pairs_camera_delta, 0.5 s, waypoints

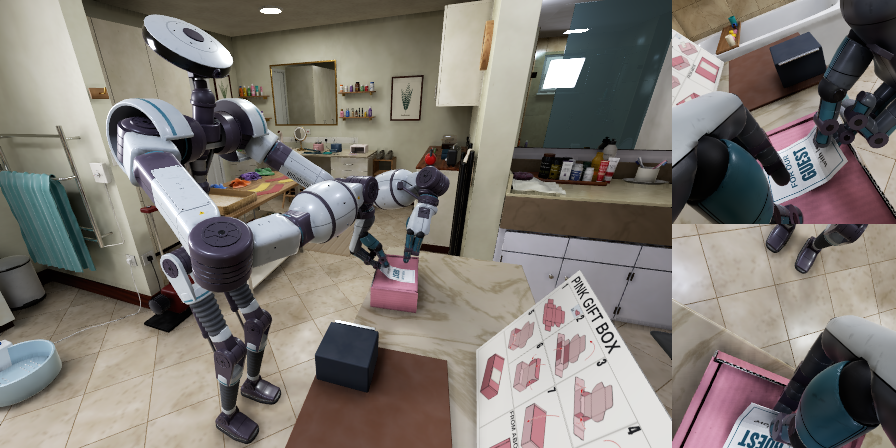R 147 127 950, 69 72 8, -61 52 60, 0, tips 22 50 153, 25 66 155, 9 55 82. L 232 97 971, -17 89 41, 23 -37 90, 11, tips 21 -36 153, 23 -80 155, 8 -54 93. Base. Camera 585, -3 -93 -38

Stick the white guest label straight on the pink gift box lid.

R: position x=-1 y=+2 z=+1 rotation rx=-0.2 ry=+0.0 rz=-0.6 thumb thumb_x=+1 thumb_y=+4 thumb_z=-1 index index_x=+1 index_y=-4 index_z=-1 middle middle_x=+0 middle_y=+0 middle_z=+0 | L: position x=-2 y=+1 z=-1 rotation rx=+0.0 ry=+0.0 rz=+0.0 grip=+1 thumb thumb_x=+0 thumb_y=+1 thumb_z=+0 index index_x=+0 index_y=+0 index_z=+0 middle middle_x=+0 middle_y=+0 middle_z=+0 | base forward=+0 left=+0 turn_left=+0.0
